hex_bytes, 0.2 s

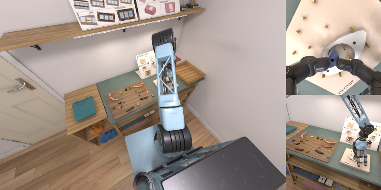R 280 850 829, -2 100 -2, 87 1 -49, 11, tips 0 -19 158, 30 115 164, 0 15 160, -30 117 164. Camera 904, 0 81 59, 100 0 0

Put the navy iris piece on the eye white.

80280083A800800800FFF800800800800800800800800800800800800
